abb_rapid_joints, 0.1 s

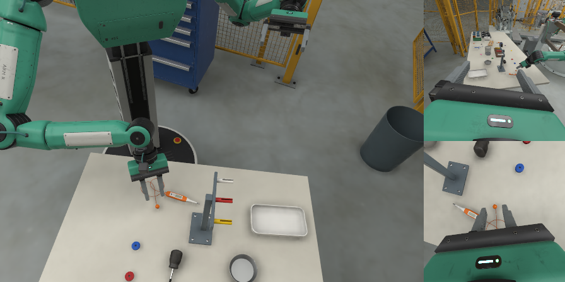R joints 36 29 -67 109 -164 86 71, 549 -96 918, 50 -2 -87, -7 -100 -1, 36. L joints -31 37 54 140 105 -60 141, 383 374 1255, 75 -62 -22, -65 -75 -12, 110. Torso joints 796. Base. Camera 975 -173 1752, -53 31 -79, 41 91 9
T_ROB_R: MoveAbsJ [36.1,28.9,-66.5,109.1,-163.7,85.9,71.1], vmax, fine, tool0;
T_ROB_R: g_MoveTo 36.0;
T_ROB_L: MoveAbsJ [-30.7,37.4,53.7,140.4,105.0,-59.6,140.8], vmax, fine, tool0;
T_ROB_L: g_MoveTo 110.0;
Set_torso [796.4];
Set_base [0.0,0.0,0.0];

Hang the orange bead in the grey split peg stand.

T_ROB_R: MoveAbsJ [36.3,28.8,-67.2,108.0,-163.8,84.8,71.4], vmax, fine, tool0;
T_ROB_L: MoveAbsJ [-30.7,37.5,53.8,140.3,105.0,-59.6,140.9], vmax, fine, tool0;
Set_base [0.1,0.2,0.0];
